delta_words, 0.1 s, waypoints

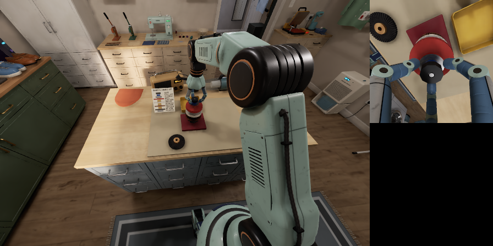R 54 451 534, 0 100 0, 72 0 69, 46, tips 0 -31 147, 27 16 147, -27 16 147. Base. Head -6 51. Camera 667, 0 78 63, 100 0 0

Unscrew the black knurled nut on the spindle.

R right 1 cw 15 close 1i500499500m500500500 B500500500 E499499
